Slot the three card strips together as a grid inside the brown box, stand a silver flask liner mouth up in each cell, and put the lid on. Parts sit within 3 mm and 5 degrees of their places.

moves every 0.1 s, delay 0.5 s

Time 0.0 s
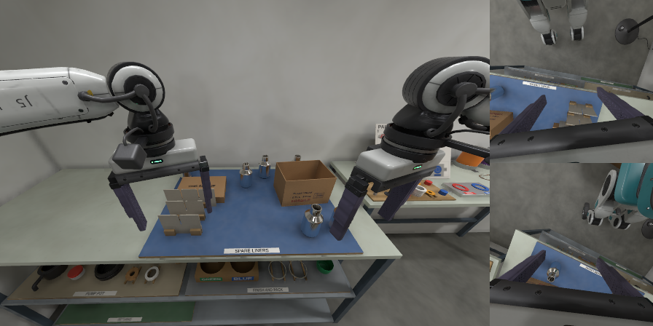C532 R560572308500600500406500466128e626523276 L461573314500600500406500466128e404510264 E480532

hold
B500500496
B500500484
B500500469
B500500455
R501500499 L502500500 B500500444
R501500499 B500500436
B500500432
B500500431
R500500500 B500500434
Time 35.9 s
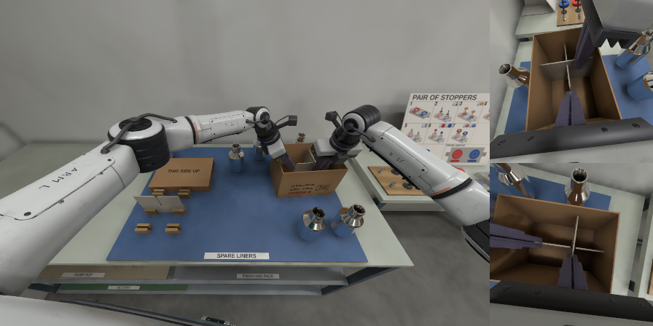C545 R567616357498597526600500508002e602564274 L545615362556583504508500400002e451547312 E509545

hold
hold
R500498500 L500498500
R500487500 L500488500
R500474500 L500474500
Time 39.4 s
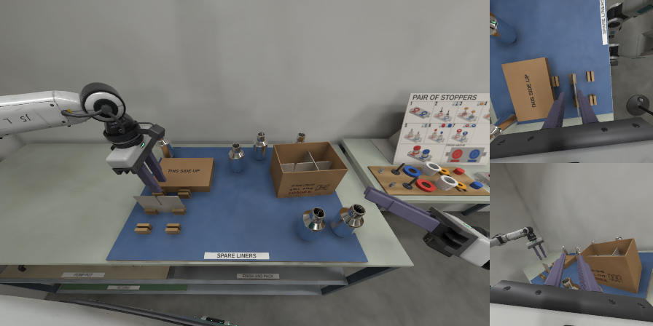C545 R573580308423497563552553567030e614581191 L431602329503600501500501400030e374527278 E509545

hold
L500508500
L499516500
L499522500
L500523500
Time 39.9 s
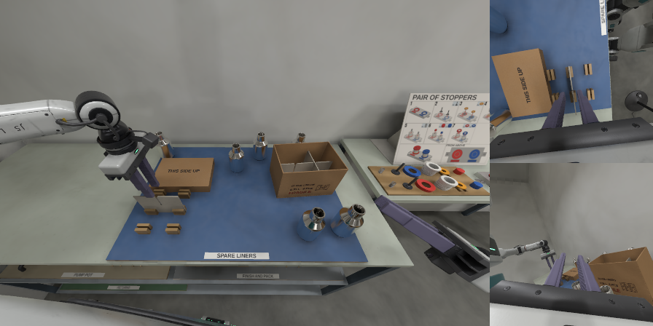C545 R574578300422477558542550576030e606589189 L427605327500600500500500400030e372528276 E509545

L500521500e502501503
L500516500
L500508500
hold
hold
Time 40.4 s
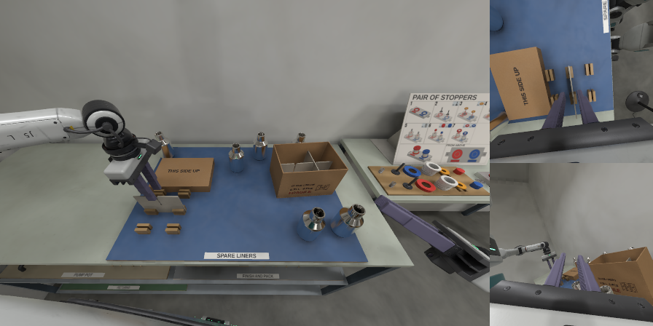C545 R574578301422477558542550576030e606589189 L426611327500600500500500400030e372530277 E509545

R500500500 L500500500500501500470
hold
hold
hold
hold
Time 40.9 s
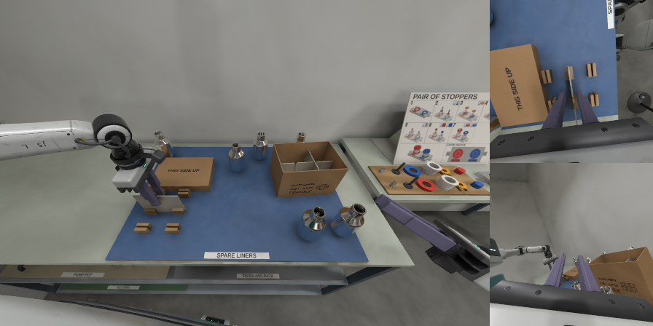C545 R574577301422477558542550576030e606589189 L426617327500600500500500400030e373530278 E509545

hold
hold
hold
L500487500
L500473500
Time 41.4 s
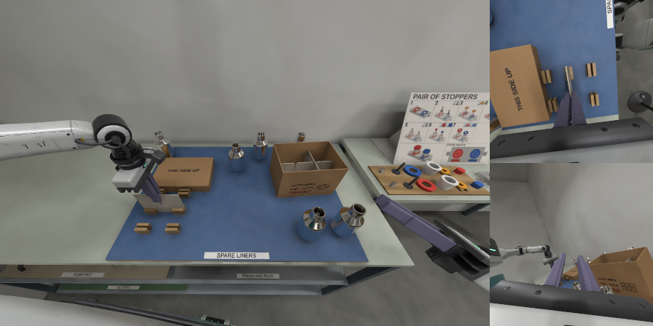C545 R574577301422477558542550576030e606589189 L426617327500600500499500400002e373530278 E509545

L503461500
L508455499499499498500
L521457498496499494500
L534463497493500490500
R500500500 L544472497492500487500e512490516
L549480496491500484500e513491516
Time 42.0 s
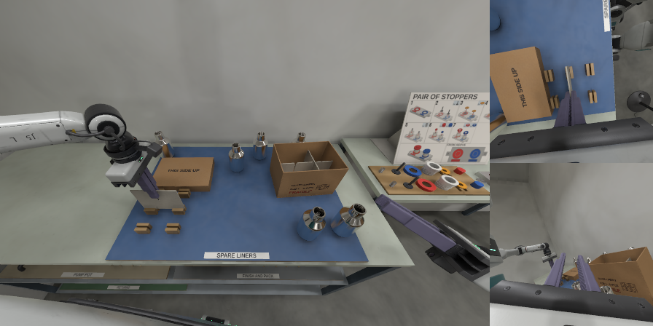C545 R574577301422477558542550576030e606589189 L426609327500600500499500400002e373529277 E509545

L551484496491500484500
L551483497491500484500
L551483497491499484500
L550483496492499484500
L550482496492500484500
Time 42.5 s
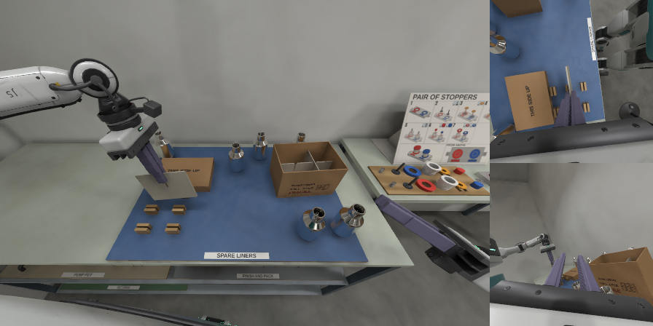C545 R574578300422477558542550576030e606589189 L443590326517598490499490401002e376524280 E509545

L550482497491500483500e515504515
L550483497491499483500
L549484496491499484500
L549485496492499484500
L549488497492499484500
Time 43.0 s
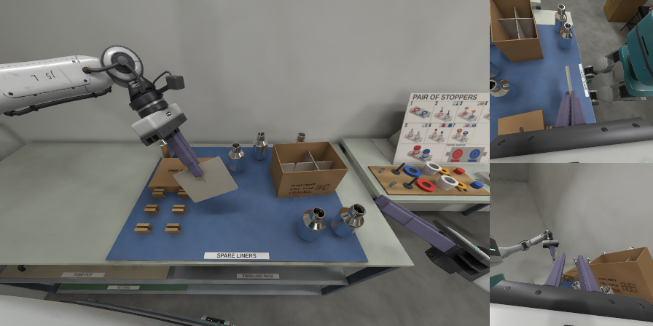C545 R574578300422477558542550576030e606589189 L472580324545585474494474404002e384523290 E509545

L549491498491500484500
L549493498491500484500e523520514
L549496497491499484500
L548497497492499484500
L547499498492499484500
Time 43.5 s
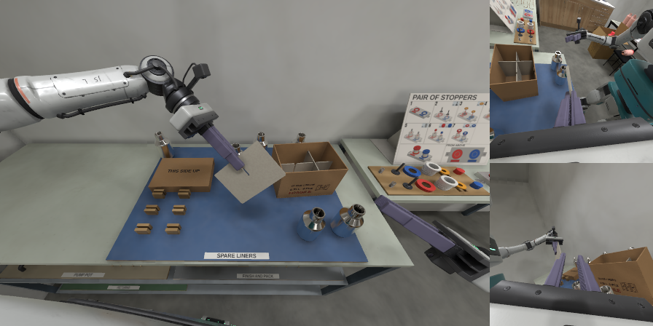C545 R574578300422477558542550576030e606589189 L499571321568562462484461409002e394528299 E509545

L547500498491499485500
L547500498491499485500
L545500498492499485500
L536500499493499488500e532524500
L524500500495499492500
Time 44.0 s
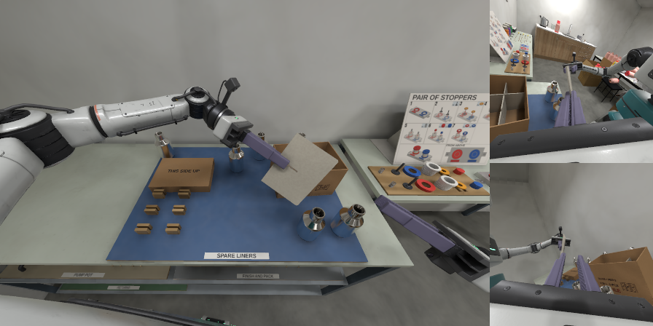C545 R574578300422477558542550576030e606589189 L527568320582532453471453417002e408541307 E509545

L512500500498499496500
hold
hold
hold
R492498506
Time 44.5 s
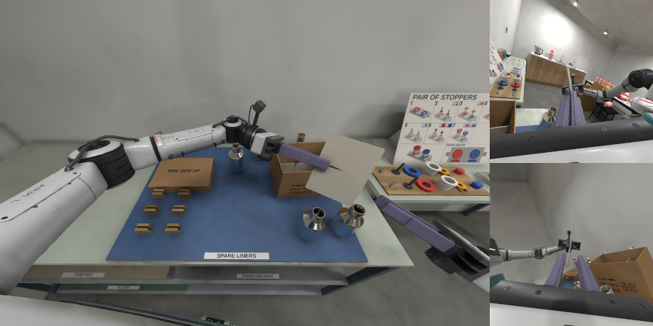C545 R574578300422477558542550576030e606589189 L549568319587502451459450424002e428558309 E509545

R484495511
R479494514
R478494515
R481494514
R486496511
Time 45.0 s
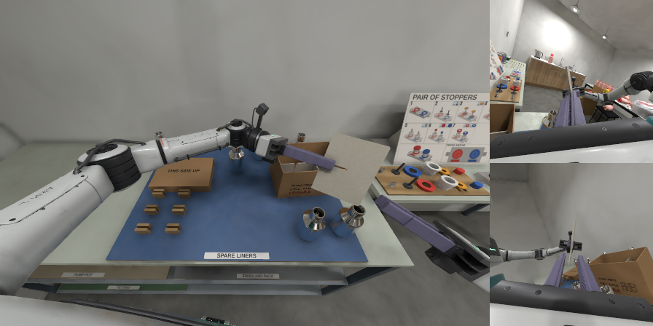C545 R574578301422478558542550576030e606589189 L551568319588500452458450424002e431560309 E509545

R492498505
hold
R500500500
R500500500500500500470
hold
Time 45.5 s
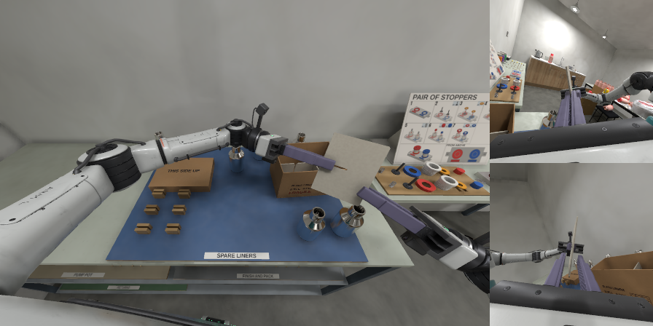C545 R563575308422477558542550576030e606591194 L551568319588500452458450424002e431560309 E509545

hold
hold
hold
R500500500
hold
hold
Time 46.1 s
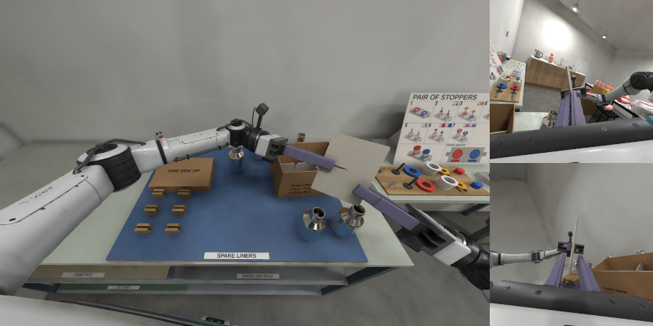C545 R562574309422477558542550576030e606592195 L551568319588500452458450424002e431560309 E509545

L500500500500500500528
hold
hold
hold
hold
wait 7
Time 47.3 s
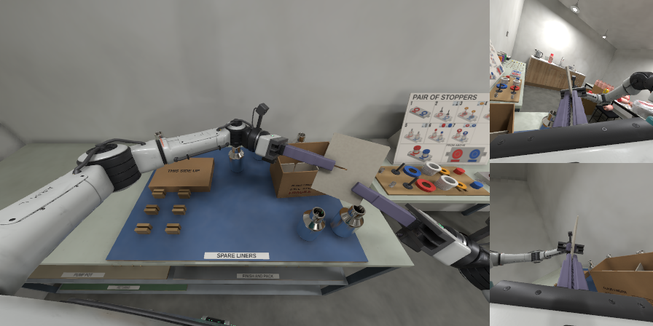C545 R562574309422477558542550576002e606592195 L551568319588500452458450424017e431560309 E509545

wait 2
L494500503
L483500510
R499500503499500498500 L473502519501498501500
R497499508496501495500 L470504527502495504500
R495498514493502491500 L475507532503492508536
R494498518491502487500 L484510534504489511500
R493499520489502485500 L491511535504487512500
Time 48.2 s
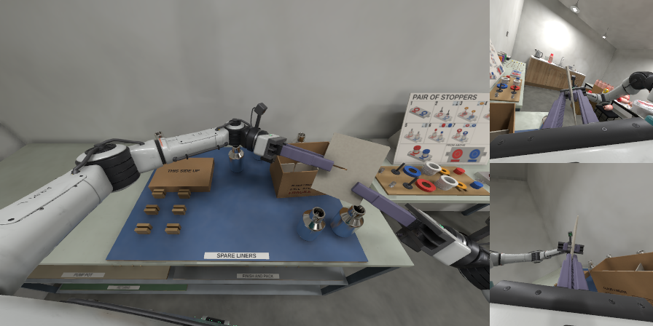C545 R562574309422477558542550576002e606592195 L549568320588500452458450424030e430560309 E509545

R493498520489502485500 L493511535504487512500
R493498519489502485500 L493510534505487512500
R494498518490502486500 L493510531504488511500e494478502
R495498517491502487500 L492509529504488510500
R496498516491502488500e508479527 L492509529504488510500
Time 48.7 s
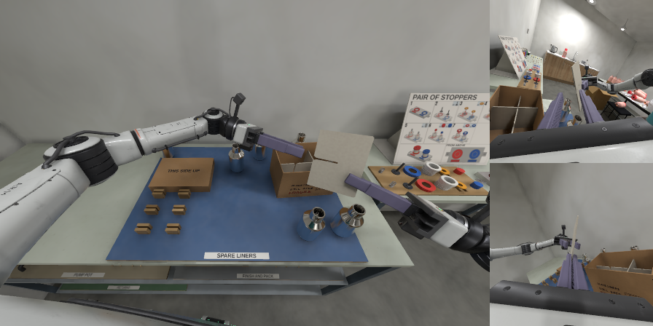C545 R559574316421497561551551569002e615584199 L537572336593514465477450417052e420555309 E509545

R497498515491503488500e500500528 L493509528504489510500
R496499516490503487500e496509535 L493510530504489511500
R496499519490502486500 L491510533504487512500
R496498520489503485500 L490510535505486512500
R496499519489503485500 L489511535505487512500
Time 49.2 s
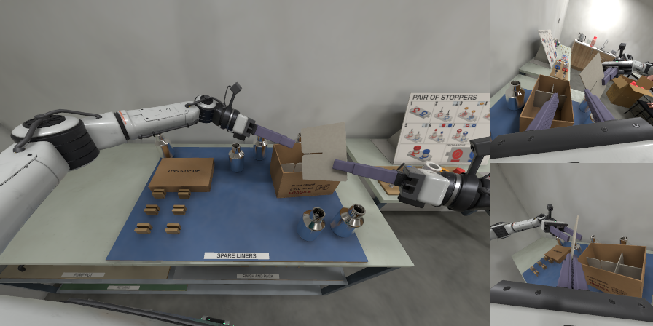C545 R556573326427530561567547557002e632557213 L533577354593536490507455411066e416544310 E509545

R497499519489503485500 L489510535505487513500
R497500519489503485500 L489510535505486513500
R496500519490502484500 L489509534505486512500
R496501518490502484500 L488509534505486512500
R496502517489503485500e475474542 L487509534505486513500
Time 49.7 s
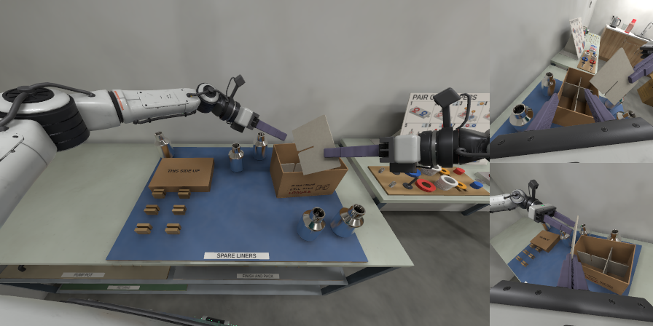C545 R553572336441559556581538545002e629560235 L528583372583555514537467413066e418533311 E509545

R497503517489503485500e472473539 L487509534505486513500
R498502518490502485500 L490510528504488510500e528499500
R497502518490502485500 L494513518503492507500e517509502
R497504514492502487500 L496512510e510508501
R498509509495501491500 L499505503501499501500e504502500
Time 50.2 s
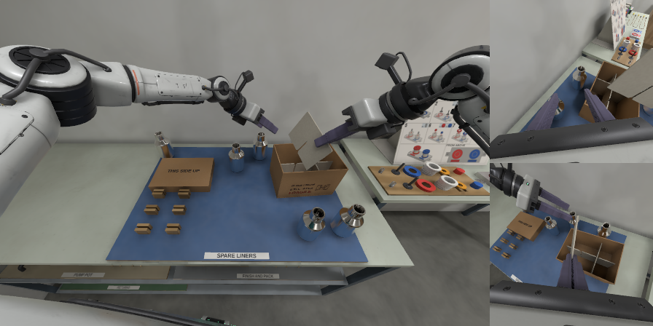C545 R551572346465583542591521535002e617554264 L522588391561569539564486424066e430521312 E509545

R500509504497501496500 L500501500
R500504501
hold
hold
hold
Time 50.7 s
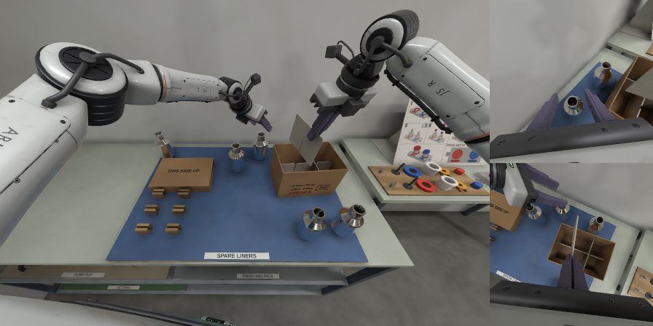C545 R550575355490596526596502529002e600541282 L517594402544574550575500434066e443521312 E509545

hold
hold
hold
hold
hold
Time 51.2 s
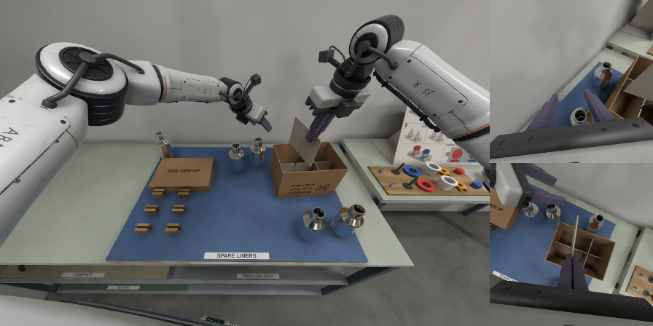C545 R550576356492597525596500528002e597540284 L518594402544574551575500434066e443521312 E509545

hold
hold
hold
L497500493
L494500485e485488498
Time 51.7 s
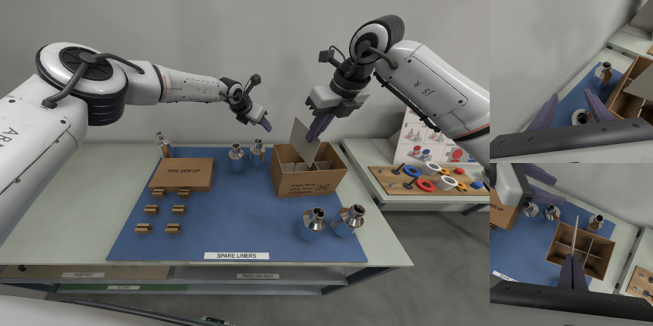C545 R550576356492597525596501528002e597540284 L518594402544574551575500434066e443521312 E509545

L491500478500499500500e480485497
R500500500500500499500 L491500474e479484496
L493500477499500500500e482488496
L495500484e487494497
L497501492e493498499
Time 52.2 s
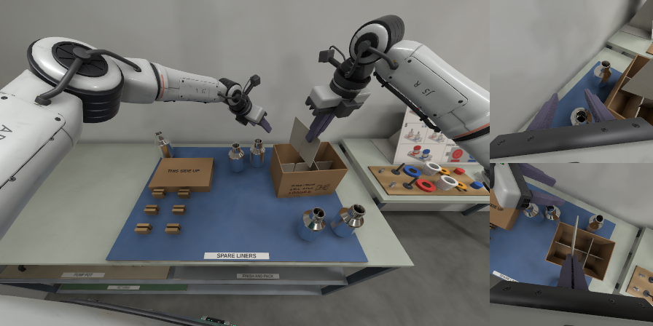C545 R550576356492597524596501528002e597540284 L517594400544574551575500434066e442520312 E509545

Le498500500
hold
hold
R499505501 L501507500e499507502
R499510501 L501516500e498515504
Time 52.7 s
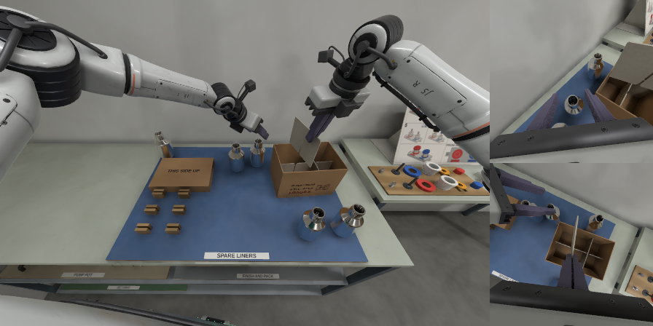C545 R550576356493597525596500528002e597540284 L513594389544574551576500435066e432512310 E509545

R499515501500501500500 L500522501e498520505
R499517501501504500500 L500523500e498521505
R498522499500509500500 L499521500e497520504
R497526499500513500500 L499516501501500500463e497518503
R497532499500512500500 L500509501
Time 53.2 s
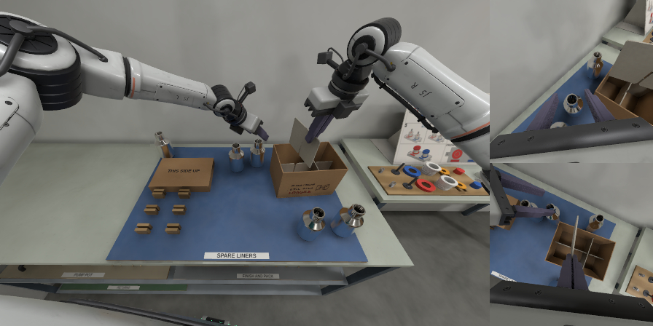C545 R550578356493597524596500528002e597541284 L513596389544574550576500435066e432514310 E509545

R498535500500508500500 L500503500
R499532500500504500500
R500527500
R500525500
R500525500
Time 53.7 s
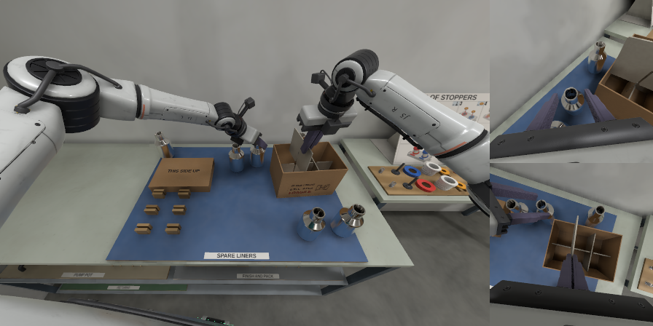C545 R549590356497597526599500514002e597546283 L513607389544574551576500435066e430524312 E509545

R500526500
R500525500 L500500500500500500492
R500519500
R500511500
R500505500
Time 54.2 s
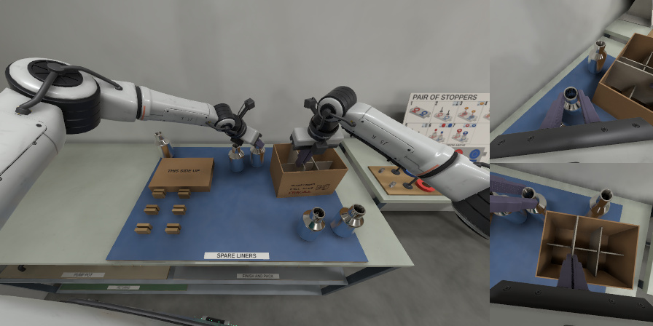C545 R548606356498597525600500508002e596554282 L513607389544574551576500435035e430525312 E509545

hold
hold
hold
hold
R500500500500500500514
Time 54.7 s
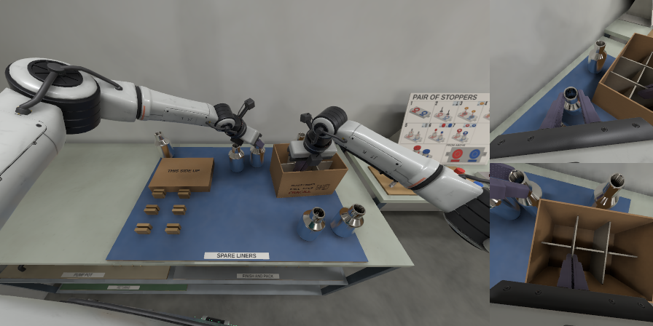C545 R548617356498597526600500508002e596559280 L513607389544574551576500435035e430525312 E509545

hold
hold
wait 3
L500493500
L500482500
R500493500 L500469500
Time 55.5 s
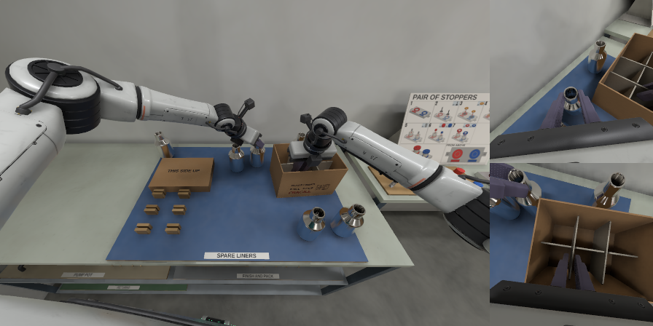C545 R548617356498597526600500508016e596559280 L513607389544574551576500435035e430525312 E509545

R500482500 L500459500
R500470500 L500451500
R500459500 L500450500
R508455504501501500500 L503451499
R519460512503502500500 L508452497500500500500
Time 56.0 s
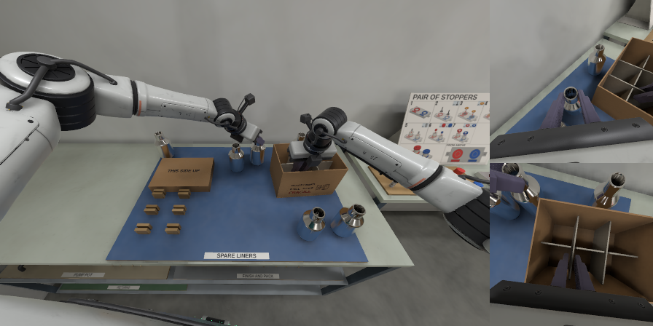C545 R548617356498597525600500508016e596559280 L513602389544574551576500435035e429523312 E509545

R529465517505503500540 L519458494
R533467519506503500540 L531468489e523481496
R534468521506503500540 L540478485
R534468521506503499540 L544486484
R533468521506503499540 L546493484
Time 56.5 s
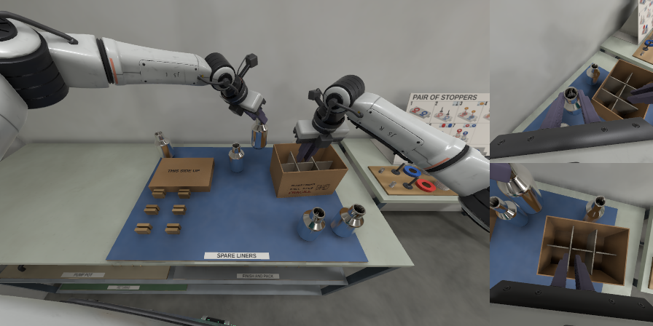C545 R551597357499596527600499507016e597551282 L514576389544574551576500435035e426513309 E509545

R534468521506503499523 L546496484
R534468520506503500500 L546498483
R533468520506503500500 L546500483
R529473517505503499500 L537505486
R521480513504502499500 L521513492
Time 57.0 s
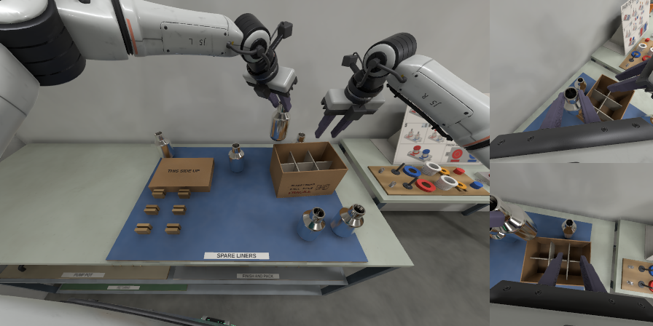C545 R569579368501593537600499501054e602542281 L533562381543575551576500435035e439504307 E509545

R512488508 L507513497
R504495504501501499500 L501507500
hold
R500500500501500500500
hold
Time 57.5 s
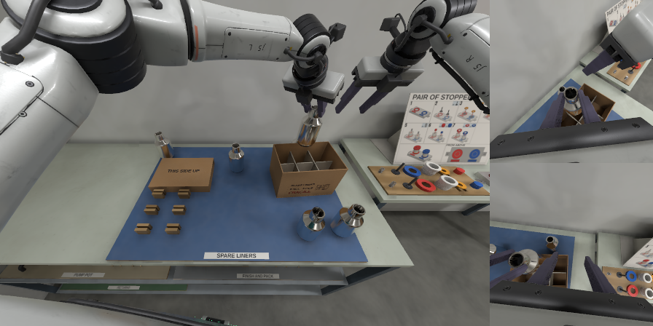C545 R586563379503589546600499496066e602533281 L556563373543575551576500435035e459506304 E509545

hold
L499507498
L498516496
L498522497
L499524500
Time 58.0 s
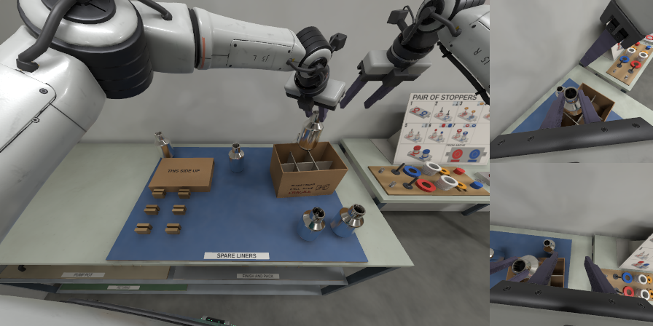C545 R588560380504588548600498495066e601532281 L557566373544574551576500435035e461507305 E509545

L500524503
L500523504
L500522503
L500525501e503509501
L500532500e506511501
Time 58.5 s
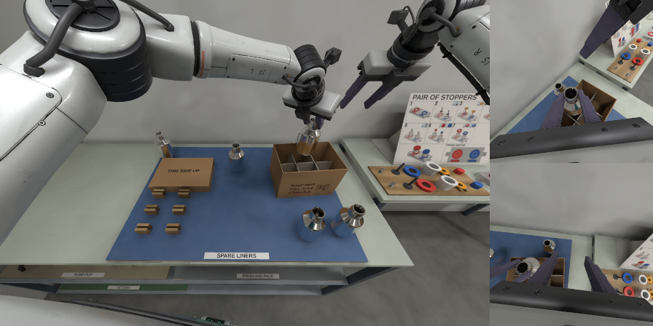C545 R588560380504588548600498495066e602532281 L556573372544574551576500435035e460508305 E509545

L500538499e506516502
L500540498e503524504
L501536498e502526504
L500525499
L500513500
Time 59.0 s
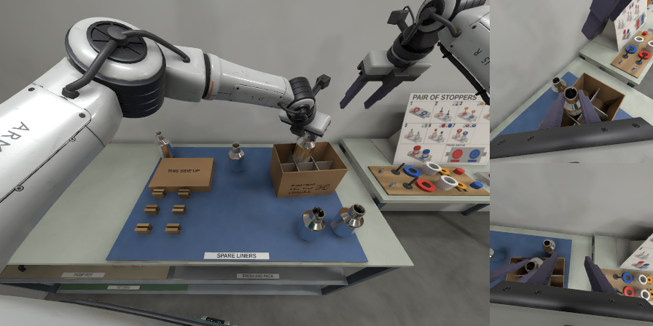C545 R588560380504588548600498495066e602532281 L556588373544574551576500435035e462515307 E509545

L500505500
hold
hold
L500500500500500500510
L500500500500500500507
